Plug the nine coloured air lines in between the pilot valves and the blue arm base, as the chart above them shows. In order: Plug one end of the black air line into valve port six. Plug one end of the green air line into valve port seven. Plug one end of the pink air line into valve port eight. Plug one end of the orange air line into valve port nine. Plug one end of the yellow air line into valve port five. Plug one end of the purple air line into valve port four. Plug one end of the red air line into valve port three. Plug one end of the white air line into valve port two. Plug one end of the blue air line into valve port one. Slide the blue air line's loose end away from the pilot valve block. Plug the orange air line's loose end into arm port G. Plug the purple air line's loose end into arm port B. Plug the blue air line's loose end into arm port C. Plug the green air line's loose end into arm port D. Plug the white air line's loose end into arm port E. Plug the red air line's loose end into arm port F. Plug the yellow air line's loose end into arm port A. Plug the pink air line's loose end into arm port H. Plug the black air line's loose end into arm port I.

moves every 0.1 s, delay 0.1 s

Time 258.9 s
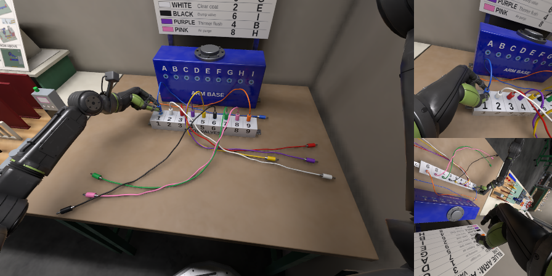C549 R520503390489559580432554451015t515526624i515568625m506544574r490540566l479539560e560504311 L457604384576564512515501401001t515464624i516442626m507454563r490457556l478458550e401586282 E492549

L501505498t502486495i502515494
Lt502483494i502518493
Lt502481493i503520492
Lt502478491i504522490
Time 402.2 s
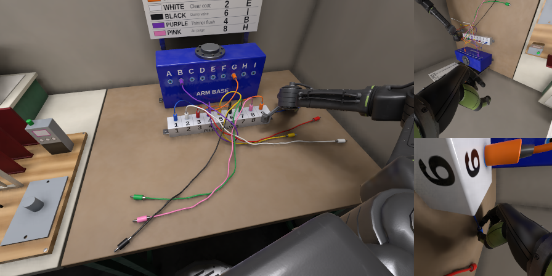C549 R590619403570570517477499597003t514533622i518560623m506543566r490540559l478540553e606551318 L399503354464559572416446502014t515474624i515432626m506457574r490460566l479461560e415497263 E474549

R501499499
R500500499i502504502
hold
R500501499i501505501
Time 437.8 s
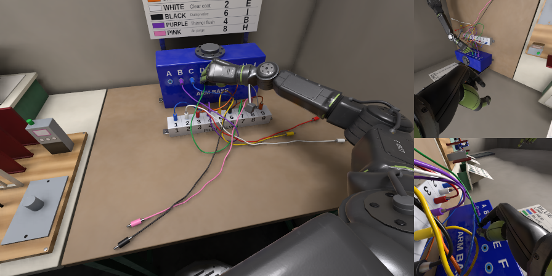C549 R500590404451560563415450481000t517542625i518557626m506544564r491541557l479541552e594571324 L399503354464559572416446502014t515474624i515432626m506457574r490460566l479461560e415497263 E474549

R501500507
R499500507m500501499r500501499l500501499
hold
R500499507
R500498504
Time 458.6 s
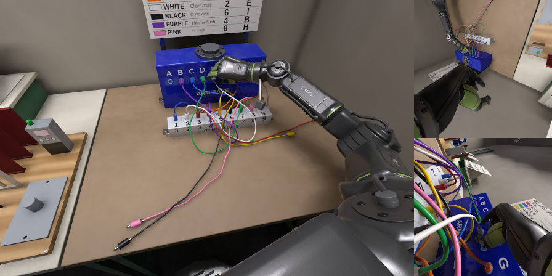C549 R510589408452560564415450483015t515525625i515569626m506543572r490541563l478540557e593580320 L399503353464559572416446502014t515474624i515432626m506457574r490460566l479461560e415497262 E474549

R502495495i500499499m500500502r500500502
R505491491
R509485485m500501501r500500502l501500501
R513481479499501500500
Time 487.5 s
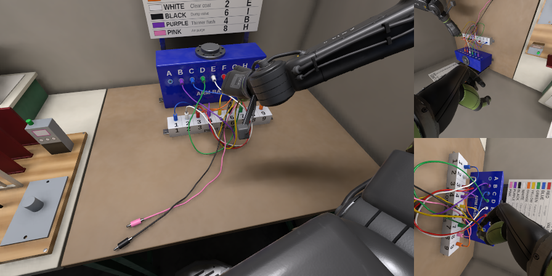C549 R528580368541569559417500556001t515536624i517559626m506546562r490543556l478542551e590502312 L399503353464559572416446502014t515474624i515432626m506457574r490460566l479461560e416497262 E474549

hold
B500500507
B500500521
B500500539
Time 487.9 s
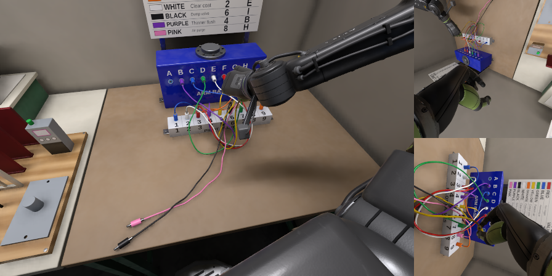C549 R528580368540570559417500556001t515536624i517559626m506546562r490543556l478542551e590502312 L399503353464559572416446502014t515474624i515432626m506457574r490460566l479461560e415497262 E474549

B499500553
B499499561
B500499560
B500500551
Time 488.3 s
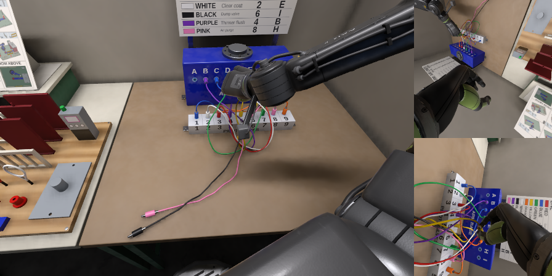C549 R528580368540570559417500556001t515536624i517559626m506546562r490543556l478542551e590502311 L399503353464560572416446502014t515474624i515432626m506457574r490460566l479461560e416497262 E474549

B500500536
B500500518
hold
hold
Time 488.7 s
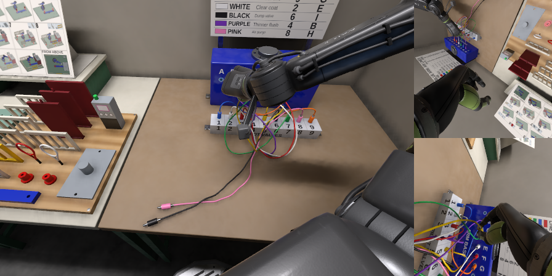C549 R528580368541570559417500556001t515536624i517559626m506546562r490543556l478542551e590502312 L399503353464559572415447502014t515474624i515432626m506457574r490460566l479461560e416497262 E474549

hold
Rt503514495i501487495
hold
hold
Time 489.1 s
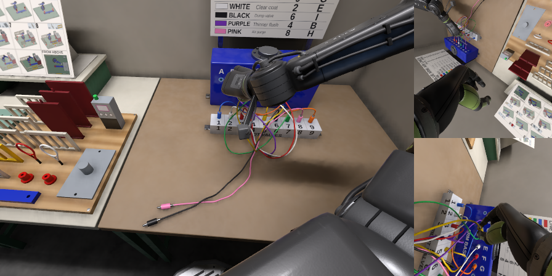C549 R528580368540570559417500556001t515536624i516559626m506546562r490543556l478542551e590502311 L399503353464559572416446502014t515474624i515432626m506457574r490460566l479461560e415497262 E474549

hold
hold
hold
hold
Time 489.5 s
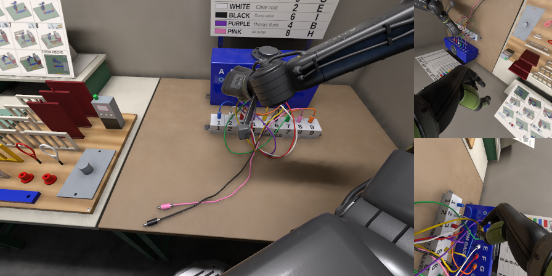C549 R528580368540570559417500556001t516536624i516559626m506546562r490543556l478542551e590502312 L399503353464559572416446502014t515474624i515432626m506457574r490460566l479461560e416497262 E474549

R497498501500497500500 L500504499
R494498505500494500500 L501510501
R490498511500490500500 L501518503
R487498515500486500500 L501525505
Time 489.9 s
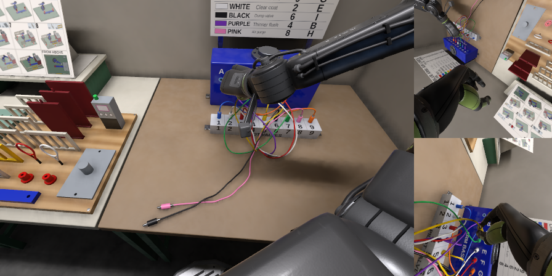C549 R526580370537570561414500551001t516536624i516559626m506546562r490543556l478542551e591503312 L399506354464559572416446502014t515474624i515432626m506457574r490460566l479461560e414497261 E474549

R484498519500483500500t502514495i503485495 L502530506
R483499521500482500500t502517494i503482494 L502531506
R483501523500482500500t502520492i503479492 L502530506
R484502524501483500500t503522491i504477490 L502530506
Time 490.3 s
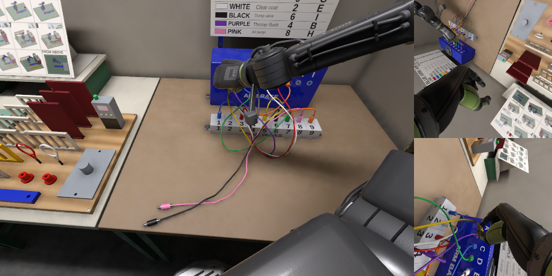C549 R519580379521570569404500529001t516536624i516559626m506546562r490543556l478542551e591504313 L400519358464559572416446502014t515474624i515432626m506457574r490460566l479461560e407499257 E474549

R488506527501485500500t503525489i505475488 L503530506
R492510529500488500500t504528488i506472487 L502531507
R496514526500492501500 L502529507
R499516519500496501500 L502527506
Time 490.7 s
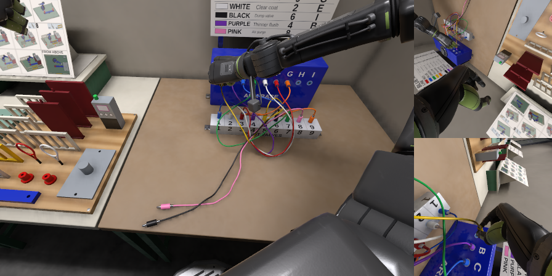C549 R513584392507570572400501509001t516536624i516558625m506545562r490543556l478542551e586507318 L401532361464559572416446502014t515474624i515432626m506457574r490460566l479461560e403502257 E474549

R501513511 L502520503
R500506505t503524489i505476489 L502512501
R499502500t502516494i503483494
Rt501513496i502487496 L500501498
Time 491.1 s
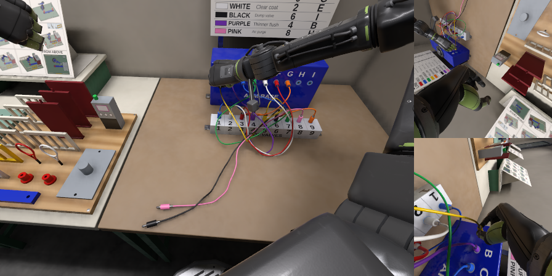C549 R513589396505570572400500507001t516537624i516559626m506545562r490543556l478542551e586513322 L402540363464559572416446502014t515474624i515432626m506457574r490460566l479461560e401505257 E474549

Rt501513496 L499499498
Ri502486495
hold
hold
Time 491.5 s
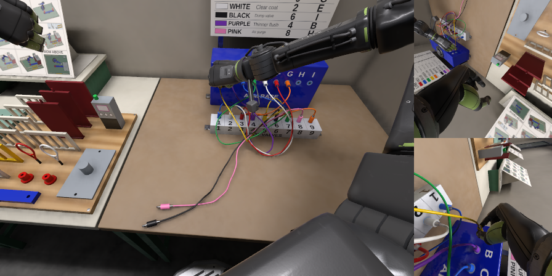C549 R513589396505570572400500507001t515536624i516559626m506545562r490543556l478542551e586514323 L402541363464559572416447502014t515474624i515432626m506457574r490460566l479461560e401505257 E474549

R500498499
hold
L499498497
hold
hold
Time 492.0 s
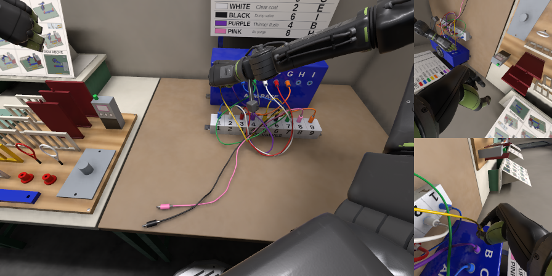C549 R513589396505570572400500507002t515536625i516559626m506545562r490543556l478542551e586514323 L402540363464559572416447502014t515474624i515432626m506457574r490460566l479461560e401505257 E474549

hold
hold
hold
hold
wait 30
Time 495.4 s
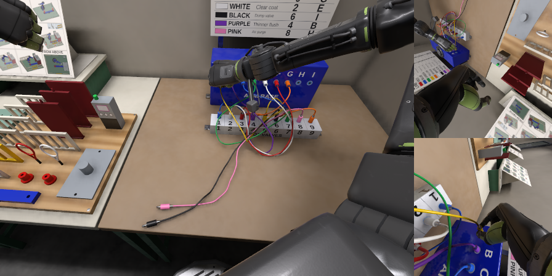C549 R513589396505570572400500507002t515536625i516559626m506545562r490543556l478542551e586514323 L402540363464559572416447502014t515474624i515432626m506457574r490460566l479461560e401505257 E474549

hold
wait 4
Rt500514495i502487496
hold
hold
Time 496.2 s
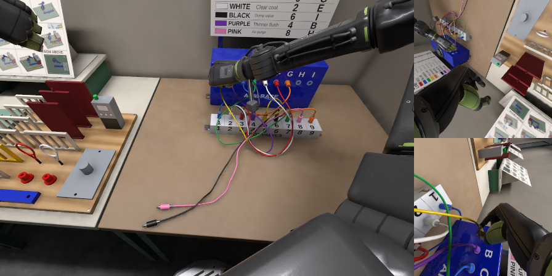C549 R513589396505570572400500507001t515536624i516559626m506545562r490543556l478542551e586514323 L402540363464559572416447502014t515474624i515432626m506457574r490460566l479461560e401505257 E474549

hold
hold
hold
R501500502499500500500
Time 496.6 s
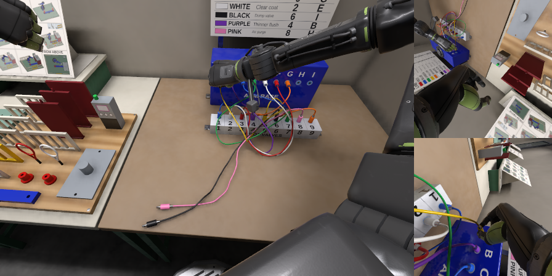C549 R513589396505570572400500507001t514537624i515560626m506545562r490543556l478542551e586514323 L402540363464559572416447502014t515474624i515432626m506457574r490460566l479461560e401505257 E474549

R502500506498501500500
R502500506
R501499505t503513496i503486495
R500499504
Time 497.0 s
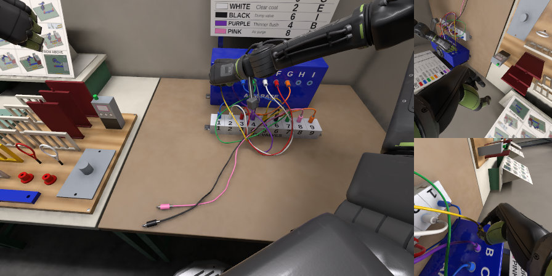C549 R514590399506571570400500508001t514537624i515560626m506545562r490543556l478542551e584513323 L402540363464559572416447502014t515474624i515432626m506457574r490460566l479461560e401505257 E474549

R500499504
R500498503
R500498503
Rt502515495i501485495
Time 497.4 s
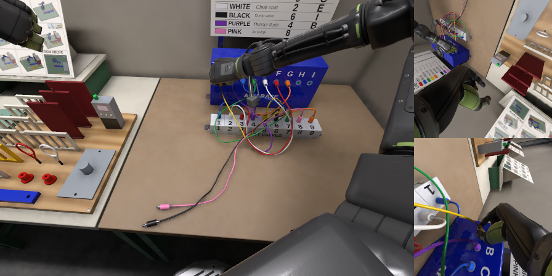C549 R514589401506571570400500508001t515536624i517559626m506545562r490543556l478542551e583513324 L402540363464559572416446502014t515474624i515432626m506457574r490460566l479461560e401505257 E474549

Rt502518493i502483493
Rt502521492i502480492
Rt503523490i504477490
Rt503525489i504475489
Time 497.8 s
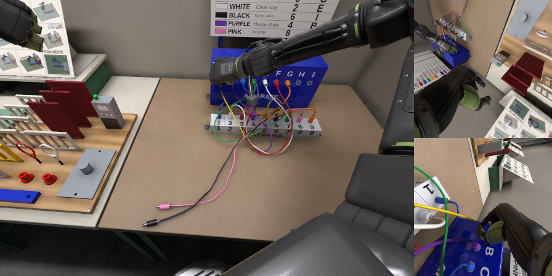C549 R514590401505571570400500508001t515536624i516559626m506545562r490543556l478542551e582513324 L402540363464559572416447502014t515474624i515432626m506457574r490460566l479461560e401505257 E474549

Rt504528487i506473487
R502498501
R503498506t503527488
R504497510
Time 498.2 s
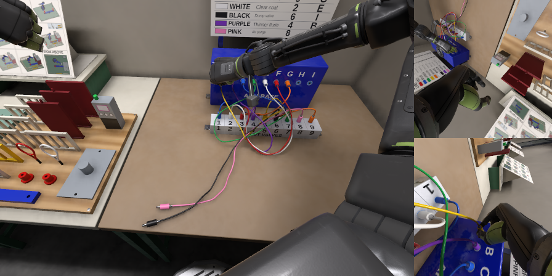C549 R514589401505571570400500508000t516537624i516559626m506545562r490543556l478542551e582513324 L402540363464559572416447502014t515474624i515432626m506457574r490460566l479461560e401505257 E474549

R504498511
R505498511
R506498511
R507498510
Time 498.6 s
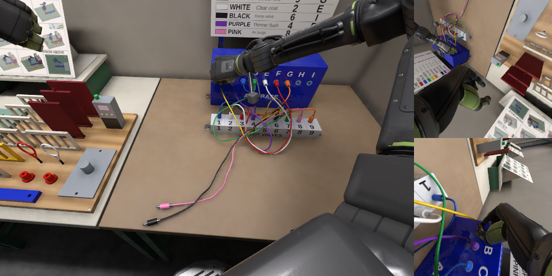C549 R514589404504572570400499507000t518537624i516559625m506545562r490543556l478542551e581512326 L402540363464559572415447502014t515474624i515432626m506457574r490460566l479461560e402505258 E474549

R507499510
R508500510 L502499501
R507501509
R505501508
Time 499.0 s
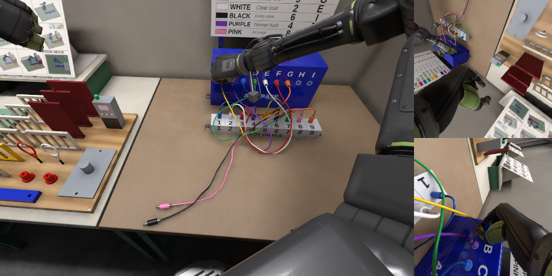C549 R515589405504572570400499507000t519537624i516559626m506546562r490543556l478542551e581512326 L402540363464559572415447502014t515474624i515432626m506457574r490460566l479461560e402506258 E474549

hold
R504499508
R505499508
R507498507
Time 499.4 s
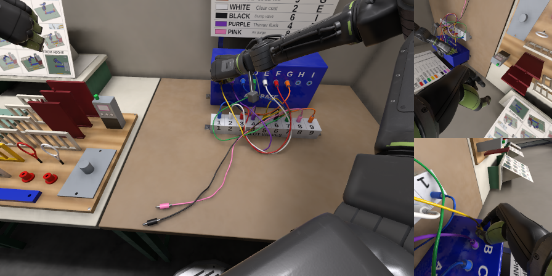C549 R514589405504572570400500507000t519537624i516559625m506546562r490543556l478542551e580513326 L402540363464559572415447502014t515474624i515432626m506457574r490460566l479461560e402506259 E474549

R506499507
R505500506
R502500500
R499500495
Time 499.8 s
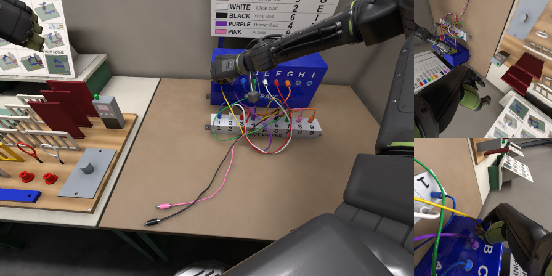C549 R515589405505571570400500507000t519537624i516559625m506546562r490543556l478542551e580513326 L402540363464559572415447502014t515474624i515432626m506457574r490460566l479461560e402506259 E474549

R499500494
Rt501524490i505475489
Rt501520492i504478491
Rt502523490i505475489
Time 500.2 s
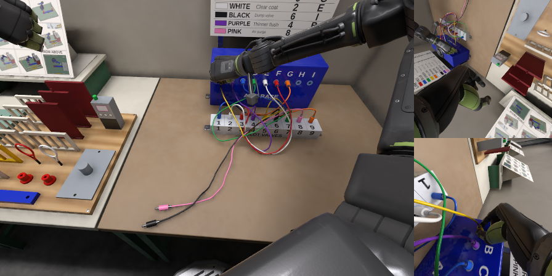C549 R514589403506571570400500508000t517537624i516559626m506546562r490543556l478542551e581513324 L402540363464560572416446502014t515474624i515432626m506457574r490460566l479461560e401505257 E474549

Rt502527488i505471487
R500499498
R500499500t502521492i504478491
Rt500507498i500492498
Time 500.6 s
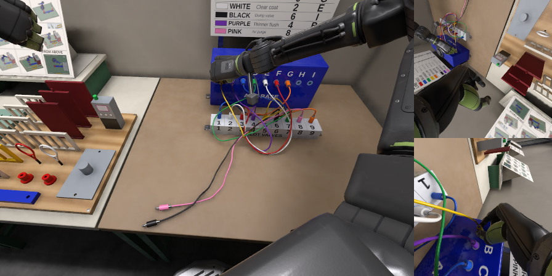C549 R514589403505571570400500508000t517537624i517559626m506546562r490543556l478542551e582513324 L402540363464559572416446502014t515474624i515432626m506457574r490460566l479461560e401505257 E474549

Rt500499500i499501500
Rt499497500i499503500
Rt500495499i500505499
Rt499493500i500505499m500499505r500498503l500498504
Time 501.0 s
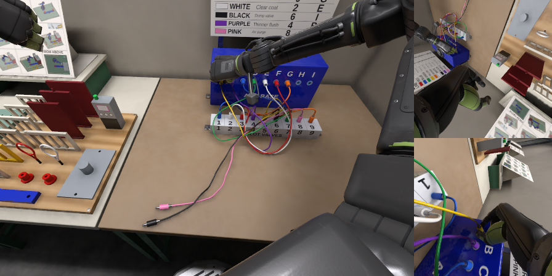C549 R514589404506571570400500508005t517534624i515562626m506546562r490543556l478542551e581513325 L402540363464559572416447502014t515474624i515432626m506457574r490460566l479461560e401505257 E474549

Rt499495500m500498507r500497504l500499503
Ri500501500m500499508r500499505l501498506
Rt499500500r500500503l501500503
R498494496t499500500i500498500m500501503r500500502l500500503
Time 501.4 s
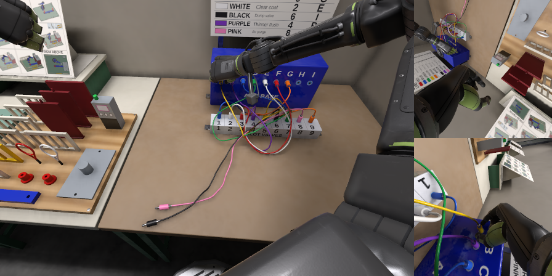C549 R514589404506571570400500508011t516529624i515566625m506544570r490541561l478540556e581513325 L402540363464559572416447502014t515474624i515432626m506457574r490460566l479461560e401505257 E474549

R497490493m500500502r500500502l500500502
R497488491m500500502r500500502
R499488490m500500502r500500502
R501484485m500500502r500500502l501500501
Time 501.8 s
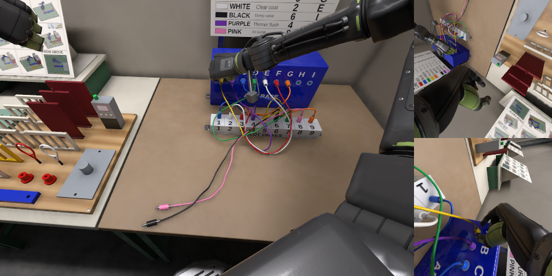C549 R513586401506571570400500508010t515529624i516565625m506544572r490541563l478540558e581510323 L402540363464559572416447502014t515474624i515432626m506457574r490460566l479461560e401505257 E474549

R507481481r500500502
R519483482
R533489485r500499501l500499501
R545494488
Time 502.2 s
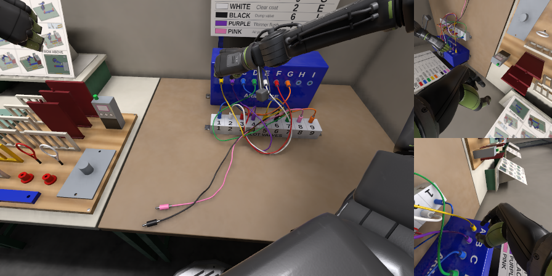C549 R519580395505571571400500508010t515529624i516565625m506544574r490541565l479540559e585504317 L402540363464559572415447502014t515474624i515432626m506457574r490460566l479461560e402505257 E474549

R551496490501499499500
R554498491
R554498492
R551499492
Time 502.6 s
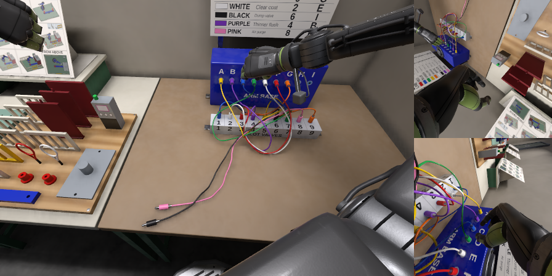C549 R541579391505570572400500507010t515529624i516565625m506544574r490540566l478539560e597503305 L402540363464559572416447502014t515474624i515432626m506457574r490460566l479461560e401505257 E474549

R547501493500500500500
R538505496
R529509499500500499500
R518508500
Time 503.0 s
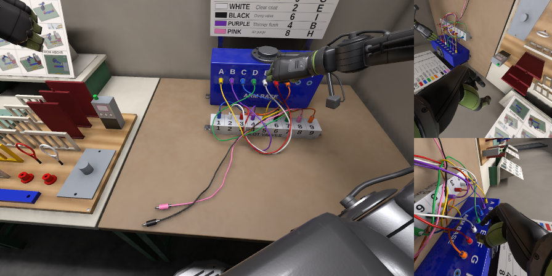C549 R559580389504569572400499506010t515529624i516565625m506544574r490540566l478539560e606505297 L402540363464559572416447502014t515474624i515432626m506457574r490460566l479461560e401505258 E474549

R509505500
R503502499
hold
hold
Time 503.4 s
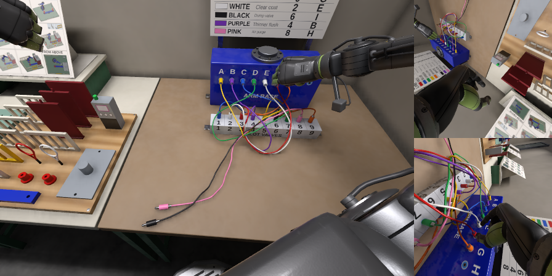C549 R563583390505570572400500507010t515529624i516565625m506544574r490540566l478539560e607507296 L402540363464559572416447502014t515474624i515432626m506457574r490460566l479461560e401505258 E474549

hold
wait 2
Re504505499
Re508510498
Re509511497
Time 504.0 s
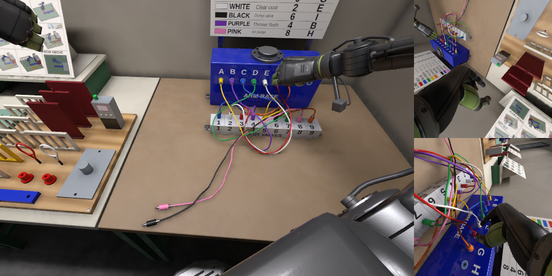C549 R563583390505570572400500507010t515529624i516565625m506544574r490540566l478539560e608508296 L402540363464559572416447502014t515474624i515432626m506457574r490460566l479461560e401505257 E474549

Re508511498
Re507511499
Re507511498
Re507511498 Le503498501
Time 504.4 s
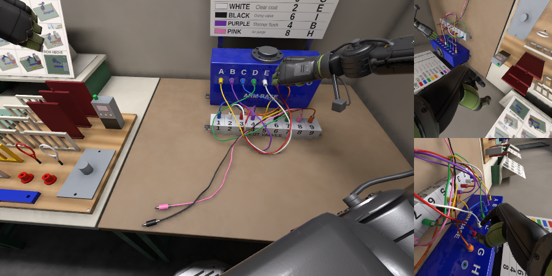C549 R563583390505570572400500507010t515529624i516565625m506544574r490540566l478539560e612513295 L402540363464559572416446502014t515474624i515432626m506457574r490460566l479461560e401505258 E474549

Re507511498
Re507512499
Re507513499
Re507514498
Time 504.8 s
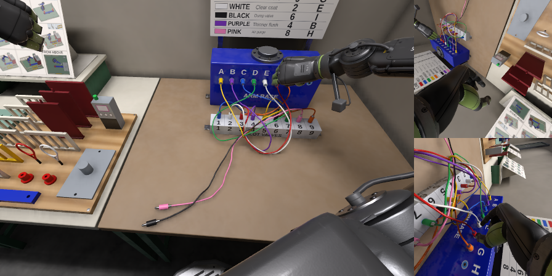C549 R563583390505570572400500507010t515529624i516565625m506544574r490540566l478539560e615518294 L402540363464559572416446502014t515474624i515432626m506457574r490460566l479461560e402505257 E474549

Re507515498
R499499499e507516498
Re507517499
Re508519497
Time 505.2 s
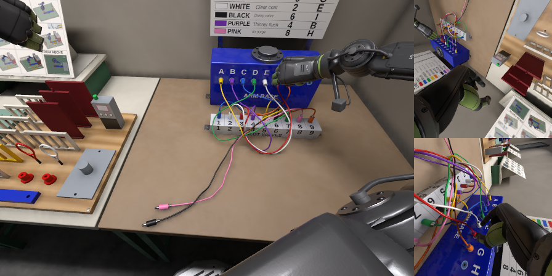C549 R563583390505570572400500507010t515529624i516565625m506544574r490540566l478539560e618523293 L402540363464559572416447502014t515474624i515432626m506457574r490460566l479461560e402505257 E474549

Re507520498
Re506521499
Re505522500
R499498499e504520500
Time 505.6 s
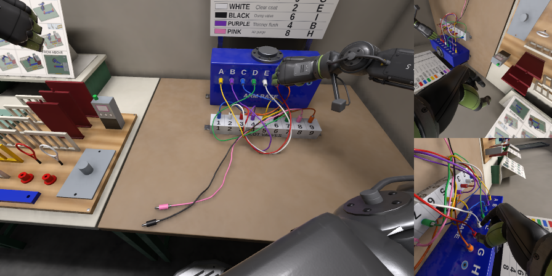C549 R563583390505570572400500507010t515529624i516565625m506544574r490540566l478539560e621532292 L402540363464559572416447502014t515474624i515432626m506457574r490460566l479461560e401505257 E474549

Re503518500
Re502516501
Re502514500
Re502514500
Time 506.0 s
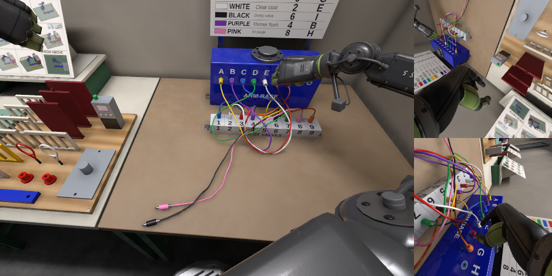C549 R563583390505570572400500507010t515529624i516565625m506544574r490540566l478539560e622540291 L402540363464559572416447502014t515474624i515432626m506457574r490460566l479461560e401505257 E474549

hold
Re501508501
hold
R499497499501500500500
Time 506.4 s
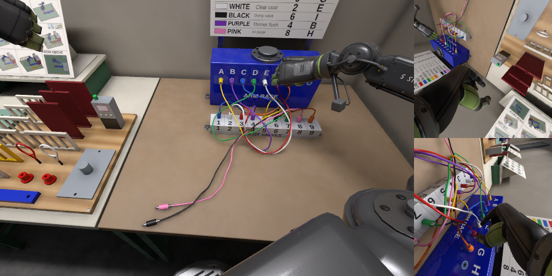C549 R563583390505570572400500507010t515529624i516565625m506544574r490540566l478539560e623544291 L402540363464559572416447502014t515474624i515432626m506457574r490460566l479461560e401505257 E474549

hold
hold
R496496495499497499500t500497500i500503500
R493493489499494498500
R487488482498490497500
